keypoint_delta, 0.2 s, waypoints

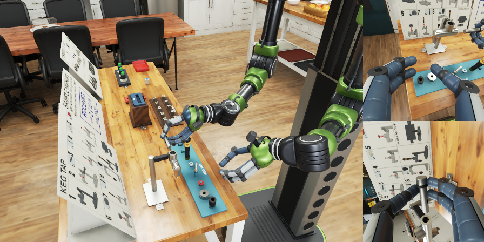R -59 582 729, -82 51 -26, 48 86 16, 11, tips 0 -15 145, 12 14 147, -12 12 146. L 119 554 551, -85 53 -1, -1 0 100, 23, tips 0 21 146, 12 -20 146, -12 -20 146. Base. Camera 735, -1 57 82, 100 1 0

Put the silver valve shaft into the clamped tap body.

R506509478500493497488476493t500507497i500493498m500495498 L500499500500502505500502496t500500500i500500500m500500500 B500500500
